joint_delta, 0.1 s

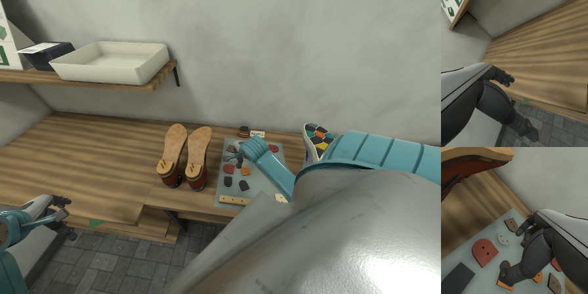R joints -13 17 11 129 0 -82 42, 356 -376 78, 4 6 -100, 77 -64 0, 39, tips 15 10 115, 15 84 116, 6 43 74. L joints 25 9 -15 120 4 -101 17, 482 184 187, 0 0 -100, -100 0 0, 96, tips 15 12 123, 21 -106 124, 4 -106 125. Torso joints 357. Base. Head -42 49. Camera 109 -52 628, 48 -44 -76, -67 -74 0

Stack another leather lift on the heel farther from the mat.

R533444439444361479631501t499500500i500500500m500500500 L498500499498500503500500 T501 E501500
